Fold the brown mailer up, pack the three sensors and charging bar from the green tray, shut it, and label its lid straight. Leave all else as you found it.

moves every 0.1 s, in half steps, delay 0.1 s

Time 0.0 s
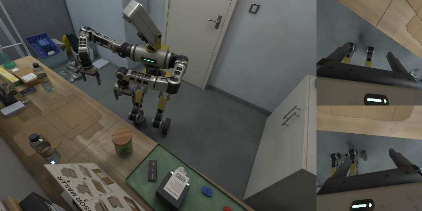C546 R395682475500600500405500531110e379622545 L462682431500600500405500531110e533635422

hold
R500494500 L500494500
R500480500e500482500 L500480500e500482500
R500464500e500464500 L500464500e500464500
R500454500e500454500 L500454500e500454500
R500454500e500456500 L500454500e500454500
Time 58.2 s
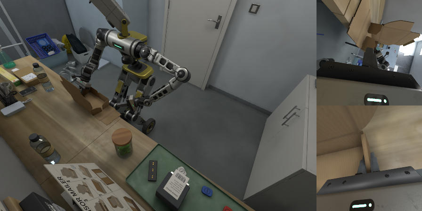C546 R367708464462578449420500560009e371695556 L448700438404526501474404501000e552636448

L493574518
L445562513e457568472
L412536500
L405508488
L439484489
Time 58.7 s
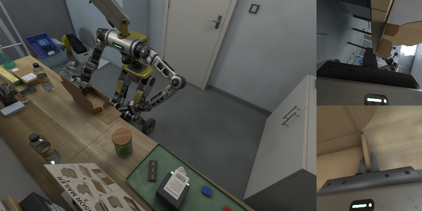C546 R367708464463578449419500559009e370695556 L442716441403526502474403500000e544649443

L480470493
R502512500 L496460496500500500500
L492454498500502500500
L484452503500508502500
L474454507500516502500
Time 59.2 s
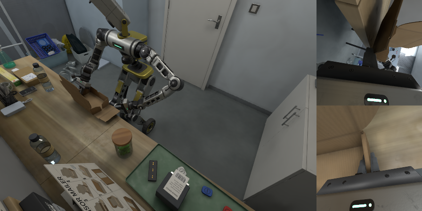C546 R366709465464578449420502560009e371695557 L434709440404527502473404501000e543648442

L465460514500520502500
L459468518502522502500
L461474520502518504500
L465478516500512506500
L473468477486500501500
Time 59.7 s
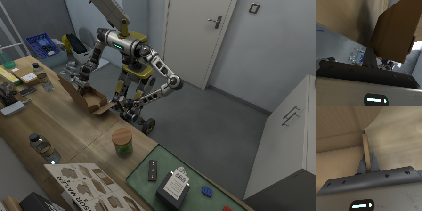C546 R365709465465578447420505560010e370695559 L430702440405529514471404505000e540644438

L479454433468486493520
L488452408457478488500
L496458410457476486540
L476460455472484491538
L452468508
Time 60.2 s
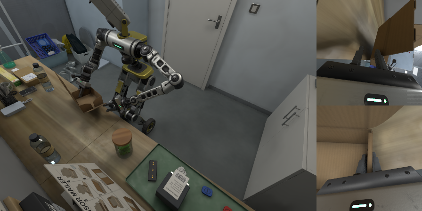C546 R367708464465577446421506561016e371695558 L427694424408539494461412527039e541640439

L447478532496498498500
L455492532494498492500
L461500526489498486500
L465508524487500481500
L467516526483502475500
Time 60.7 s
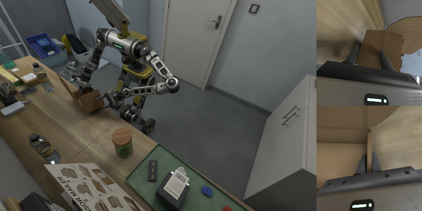C546 R366709465464577448420503560014e371695557 L416689428412544486454418534057e535648436

L467524530478504467500
L469534531474504461500
L483534513470500457496
L490532506470500455500
L494532502468500453494
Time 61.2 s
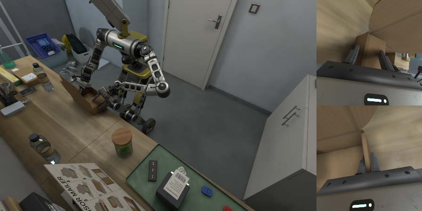C546 R367709465463578450420500560009e371695556 L410695433428564474433444549053e519652429

L498534500470500455500
L500538502472502459490
L504542498476500465500e434506495
L504544498483500471490
L506540496489500478500
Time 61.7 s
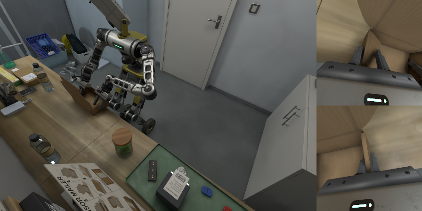C546 R366709465462578450420500560009e371695556 L410702433454576454420487558038e499654426

L506534498495502486508
L502520500
L496506502500500498490
L502498498500500500480
L510498492500500500490
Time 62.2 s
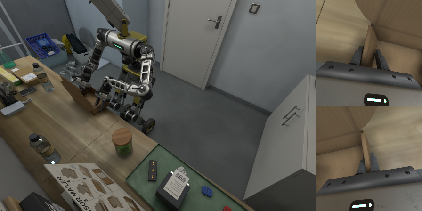C546 R366709465463578450419500559009e370695557 L411707433463578449419500559030e494656426

L510502492500500498490
L510504492500500498490
L506508494500500498491
L502516496
L500518498
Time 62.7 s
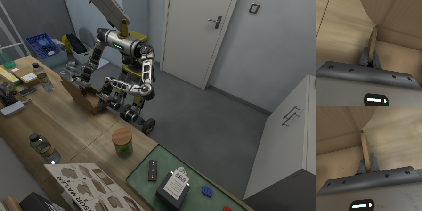C546 R366709465463578450419500559009e370695556 L413706431462578449420499559009e497655426

L500520498500498498517
L500522498498498494500
L498520498494498490511
L498514498494500490500
L498516498494500492500
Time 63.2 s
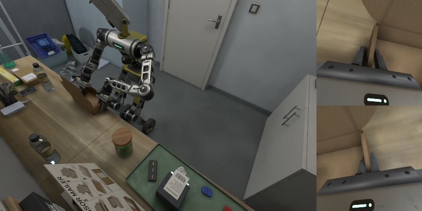C546 R366709465463578449419500559009e370695557 L413709431466578447419504559030e495656426

hold
L496512498496498500514
L496500498502498506500
L496488498507498514500e518490497
L498484498505498512500
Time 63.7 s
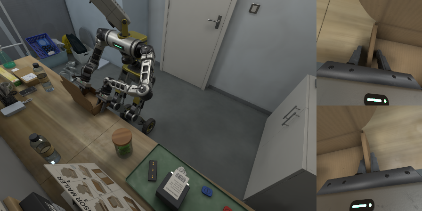C546 R366709465463578449419500559009e370695557 L413709431467579448420506560044e494656426

hold
hold
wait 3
L500502498
hold
L502502498
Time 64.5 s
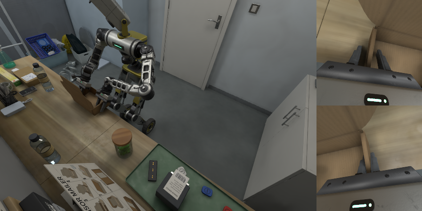C546 R367709465463578449419500559009e370695557 L413707431463578449419501559044e496654426

hold
hold
hold
L500500500500500500460
L500500500500500500460
L500500498500500500474
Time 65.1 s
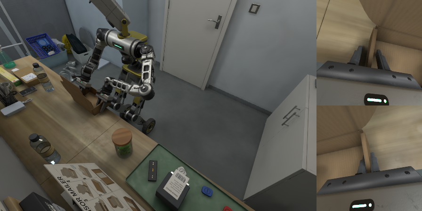C546 R367709465463578449419500559009e370695557 L413707431463578449419501559026e497654426

L500500498
R500506500
R500502500
R498488500 L500490498
R498470500 L500472498
R500464500 L502466500
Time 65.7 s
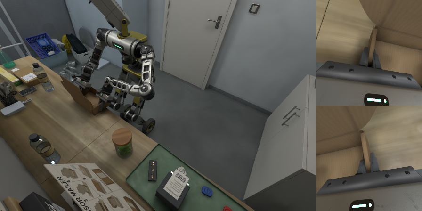C546 R367708465463578449419500559009e370695556 L413706431463578449420500559009e497654426

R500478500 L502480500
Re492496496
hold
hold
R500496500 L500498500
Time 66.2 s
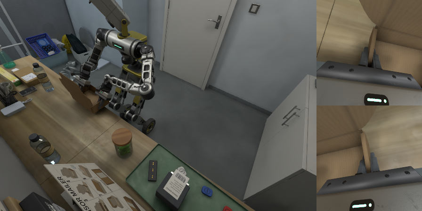C546 R367703465463578449419500559009e369694554 L413702431463578449419500559009e497652425

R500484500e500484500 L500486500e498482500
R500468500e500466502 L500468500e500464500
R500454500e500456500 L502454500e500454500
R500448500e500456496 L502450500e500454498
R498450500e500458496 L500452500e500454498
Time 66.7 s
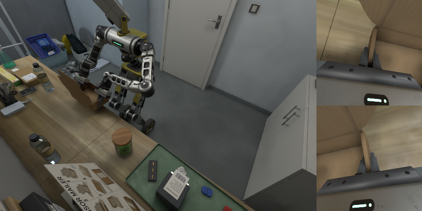C546 R367697465463578449419500559010e369688554 L413695431463578449419500559009e497646425

R500458500e500458500 L500456500500500500500e500458500
R500466502e500458504 L500464500e500462502
R500478502e500466508 L500478500e500470502
hold
hold
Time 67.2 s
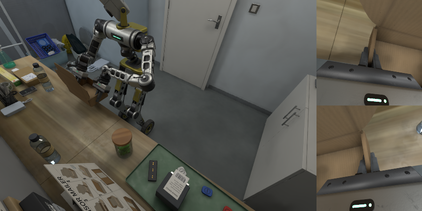C546 R367686465463578449419500559009e369677554 L413685431463578449419500559009e497635425

hold
hold
hold
R513504477 L515504475
R526512453502502502500 L528512451
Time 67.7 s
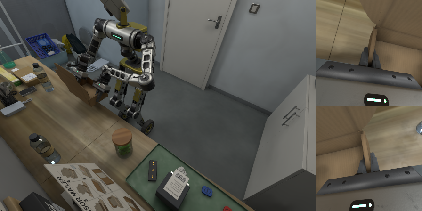C546 R367686464463578449419500559009e369677554 L413685431463578449419500559009e497635425

R533524438 L535524436500498500500
R529532437500500500500 L531532436
R521544439 L525542439
R513550443 L517550441e520502505
R506554452 L508554450e504508504
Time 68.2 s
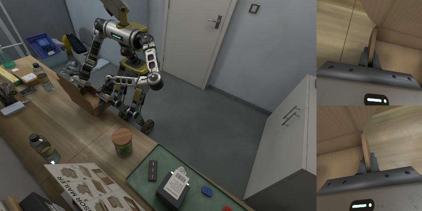C546 R374695448463578449419500559009e376678542 L421693414463578450419500559009e509634426

R498554460 L500552460e494516504
R493548472 L497546472e488516503
R491536482500500502500 L493536480
R494526492 L496526490
R496520498 L500518496
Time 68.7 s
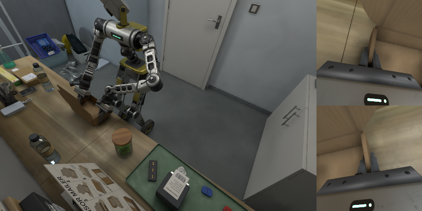C546 R374707440463578449419500559009e379677537 L420705406463578449419500559009e508637427

R498512502 L502510500
hold
hold
R498504502500500500521 L500502500500498500521
hold
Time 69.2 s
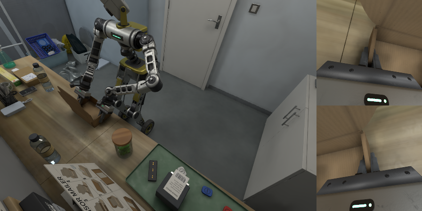C546 R374708439463578449419500559010e379678537 L420707406463578449419500559009e508638427

hold
R500502500500500502500
R504484506508500496500 L504480506506500494500
R513450517521500485500 L513448517519500485500
R517422523531502479500 L517422523531500479500
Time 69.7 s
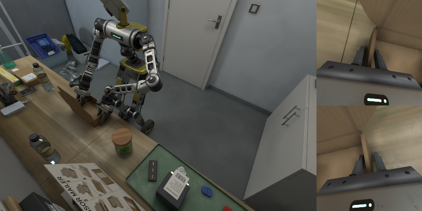C546 R374706441465581453419500559030e379677536 L421704407466581452419500558030e508637427

R517414521535500474500 L515416523537500474500
R504422534529500479500e484468455 L507422524531502479500e483448485
R485436561516500489500 L495434530518502489500e484464491
R466456588506500496500 L486454543506500496504e480478493
R457478606504500498500 L481476559e472494495
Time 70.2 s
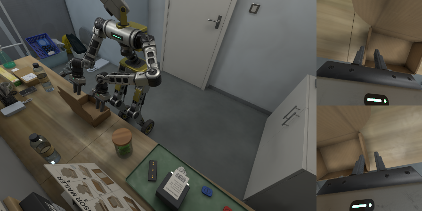C546 R374686452479594472419500559030e376671527 L423685414479594472419500559032e506625423

R453492612504500498500e458514590 L477490567502500498500
R453496616506500496500e443498601 L475496567504500498500
R451496616506500496500e435482609 L475498567504500496505
R451496616506500498500e426460622 L475498569506500496500
R453496616506500498500e418434636 L477496569506500496505
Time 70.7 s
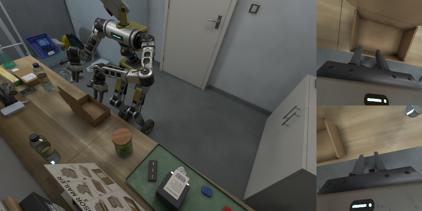C546 R361684482482595475419500559030e362672552 L417682432482595475419500558039e496625422

R453494616506502496500e423406648 L477496569506500496500
R455496612506502494500e449400645 L477498565506500496504
R459496604506500496500e478408631 L479498559
R462496594504500496500e495402616 L480498553504500498504
R469496576504500498500e498400594 L484498545504500498500
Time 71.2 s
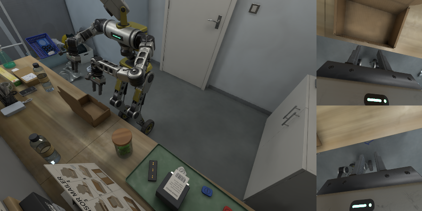C546 R350682512485597480419500559030e347650589 L411682449485597479419500558052e482626424

R477496559e513434565 L488498535504500498500
R480496551504500498500e530486551 L489498531
R478498553 L490498533502500498504
R471498569504500498500 L486500541504500498500
R462496590504500498500 L480498553504500498500
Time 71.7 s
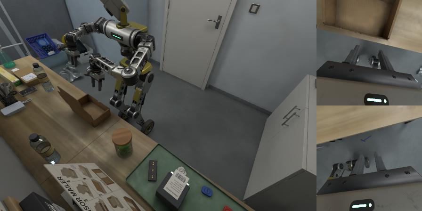C546 R343682528487598482419500559030e353638608 L407681459487597482419500558056e473628426

R455496606506500498500 L479496561504500496504
R451496614506500498500 L477496567506500496500
R464498590506500498500 L480498553
R484500545
R494500510 L498500504
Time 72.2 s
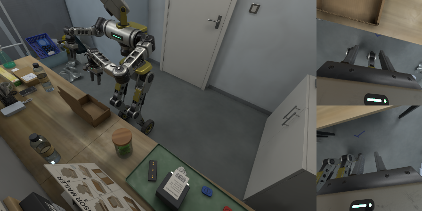C546 R333680553490598486419500558030e375647620 L402680474490598485419500558060e460630432

hold
R500500500
hold
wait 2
R502498500
hold
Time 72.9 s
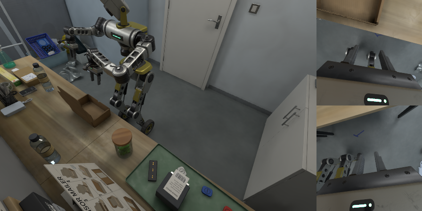C546 R333680554489598486419499558030e375647620 L402680474490598485419500558060e460630432

hold
hold
B500500498
B500500494
B500500489
B500500483
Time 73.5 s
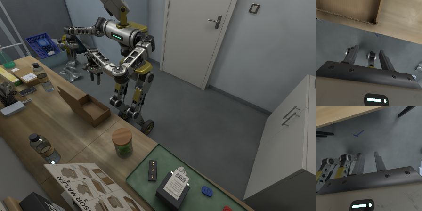C546 R333680555489598486420499559030e376647621 L401680475489598486419500559060e459630432

B500500476
B500500470
B500500464
R500500500500502500500 B500500459
R500500502 B500500454
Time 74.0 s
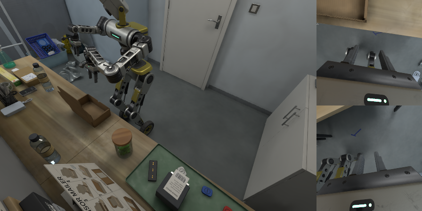C546 R336680568488598488426499568030e384647628 L395680481488598487426500568060e449630433

B500500449
B500500443
B500500439
L500500502 B500500435
B500500431
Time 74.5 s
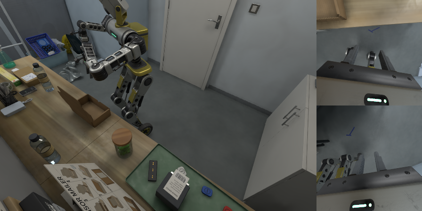C546 R345680593485598490443499582030e404647641 L384680495485598490442500581060e428630437

B500500427
B500500425
L500500500500502500500 B500500422
B500500419
R500500502 B500500417
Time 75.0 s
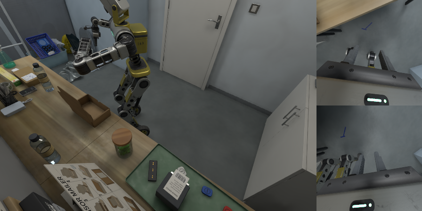C546 R364680622483598495468500595030e434647652 L375680518483598494468500595060e401630449

B500500416
B500500415
B500500415
B500500415
B500500415
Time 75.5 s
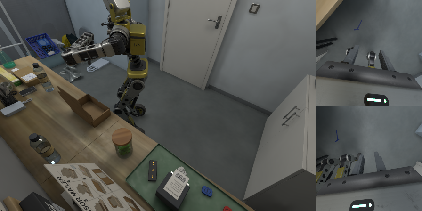C546 R396680648482598500499500600030e470647653 L372680545482598500499500600060e376630471

B500500415
B500500416
B500500418
B500500420
B500500423
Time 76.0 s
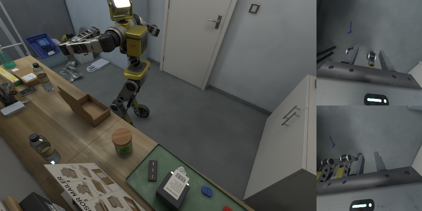C546 R433680662483598506531500595030e506647643 L379680571483598505530500595060e358630500

B500500426
B500500429
B500500432
B500500436
B500500441
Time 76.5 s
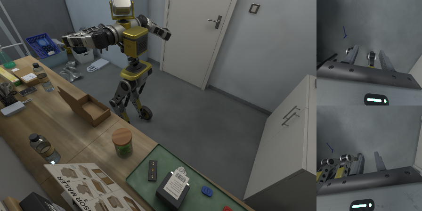C546 R466680664486598510555500583030e532647626 L390680591485598510555500584060e352630528

B500500446
R498500500 B500500451
B500500455
B500500461
B500500467
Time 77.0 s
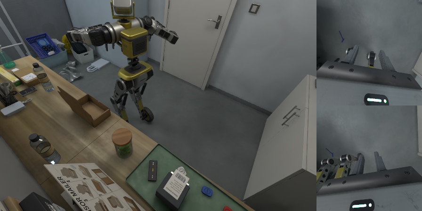C546 R490680660488598513570499571030e548647610 L401680603487598512570500572060e352630549

L498500500 B500500473
B500500478
R498500500 L500500500500498500500 B500500484
L500500500 B500500491
R498500500 B499500497
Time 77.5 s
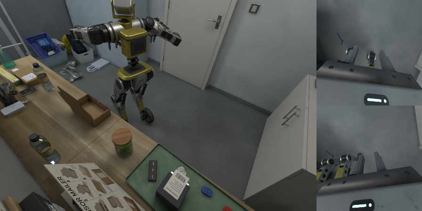C546 R500680656489598514576499565030e555647601 L407680607488598513575500566060e353630560

B494500499
B486500500
B475500500
B465500500
B456500499
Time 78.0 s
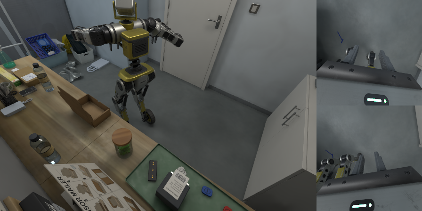C546 R505680651489599513576499565030e559647596 L412680602488598513575500566060e357630556

B449500499
B443500499
B438500500
B434500500
B432500499
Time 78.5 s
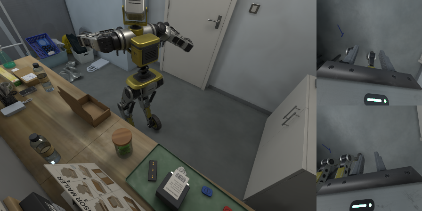C546 R525680628489598514576499565030e577647574 L432680579488598513575500566060e375630535

B431500499
B432500499
B434500500
B438500500
B443500499
